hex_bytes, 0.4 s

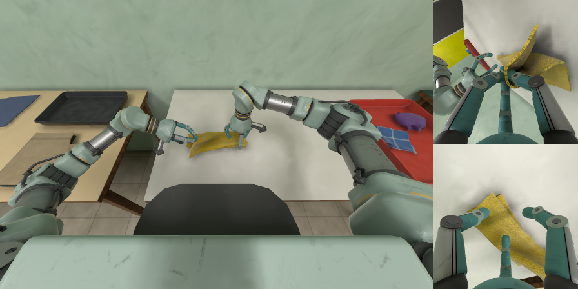R 98 533 407, 0 100 0, -85 0 -53, 66, tips 0 -41 147, 36 21 147, -35 21 146. L -99 489 376, 85 53 3, -53 85 -2, 1, tips 0 11 148, 4 -5 147, -6 -5 148. Base. Head 0 54. Camera 587, 0 82 58, 100 0 0

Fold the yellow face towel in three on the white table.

80080080080080080087B8008008008008008008008008007258447D97E97F84E7FFF800800800800800800800800800800800800800800
